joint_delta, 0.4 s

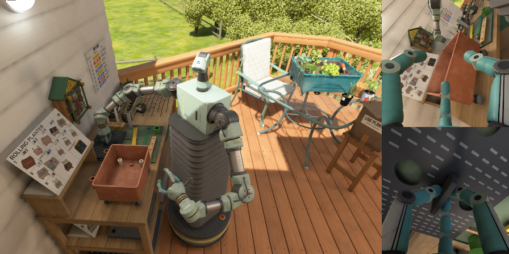R joints 62 61 -94 56 -105 70 17, 458 -579 843, 0 -1 -100, -75 67 0, 11, tips 0 -16 146, 9 7 147, -11 7 146. L joints 17 44 -20 97 -72 92 130, 390 154 1076, -11 -99 0, -86 10 -50, 67, tips 0 42 146, 36 -21 147, -36 -21 146. Torso joints 490. Base. Camera 779 832 1999, -50 -61 -61, -78 62 1

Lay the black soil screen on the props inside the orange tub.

R500503500504499499501508t500528483i474480476m525482480 L500500500501500500500501i500500500m500500500 B500500500
